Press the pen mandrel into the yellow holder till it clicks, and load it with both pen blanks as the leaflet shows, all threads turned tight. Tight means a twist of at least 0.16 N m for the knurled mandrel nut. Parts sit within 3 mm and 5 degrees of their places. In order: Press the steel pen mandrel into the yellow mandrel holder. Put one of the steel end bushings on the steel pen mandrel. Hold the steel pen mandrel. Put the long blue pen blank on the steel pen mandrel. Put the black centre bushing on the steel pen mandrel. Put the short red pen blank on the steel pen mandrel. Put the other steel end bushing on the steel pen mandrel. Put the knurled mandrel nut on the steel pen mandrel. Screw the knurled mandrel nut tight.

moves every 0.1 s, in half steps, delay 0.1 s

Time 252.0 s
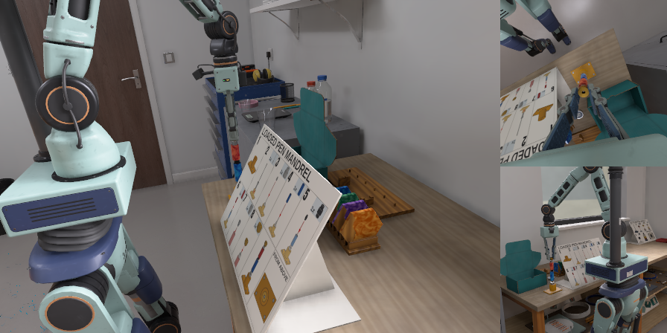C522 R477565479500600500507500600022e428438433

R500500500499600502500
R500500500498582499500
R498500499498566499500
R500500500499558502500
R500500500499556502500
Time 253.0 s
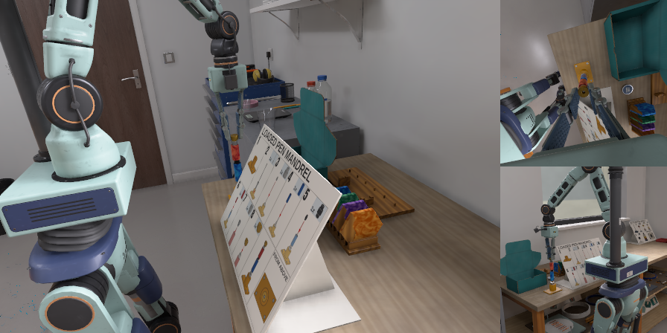C522 R477565479500600500597500524023e426438436

hold
R500500500500502500537
hold
hold
R500500500500500500500
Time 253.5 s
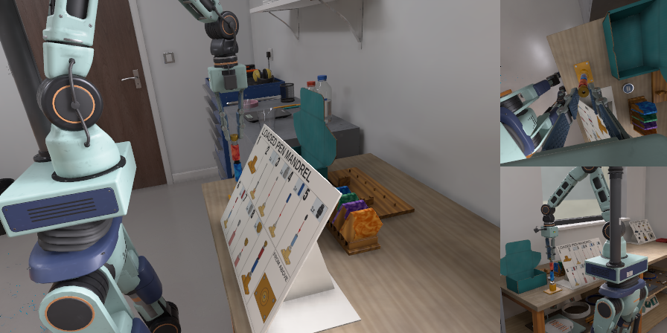C522 R477565479500600500597500522029e426438436

hold
hold
R500496500
R500476500
R496454498
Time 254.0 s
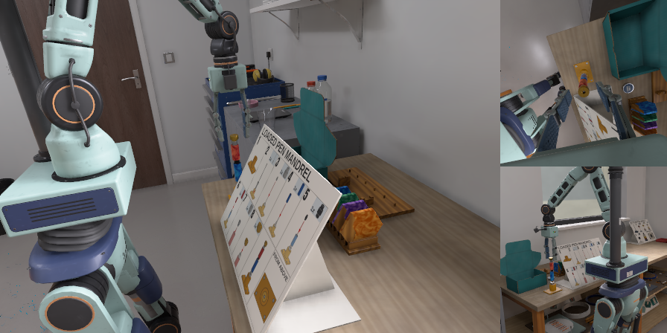C522 R477565479500600500597500522060e425438436

R484442487506500494500
R472444476512500486530
R461452468516500479500
R455466465517500477500
R463478471514500482500
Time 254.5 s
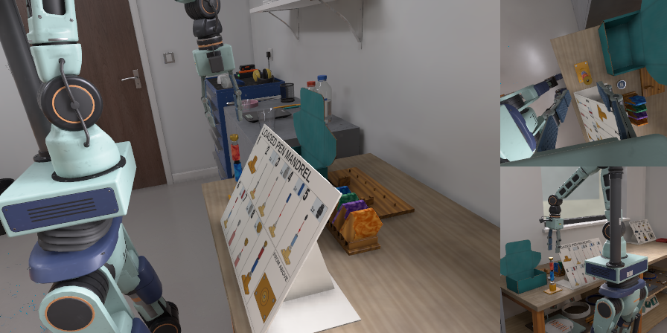C522 R471551474510599508597489522068e408433423

R475484480511500488500
R490492490
hold
hold
hold
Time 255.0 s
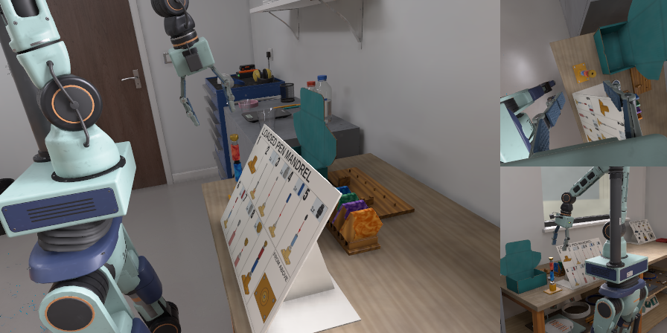C522 R465547470520597516595477521090e392433413

hold
hold
hold
hold
hold
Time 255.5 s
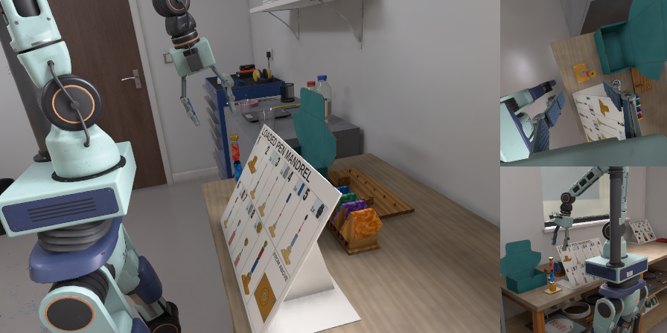C522 R465548470520597516595477521090e393433413

hold
hold
hold
hold
hold
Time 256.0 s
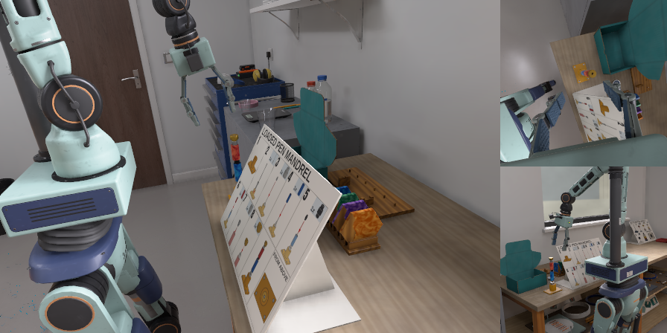C522 R465548470520597516595477521090e393433413

done
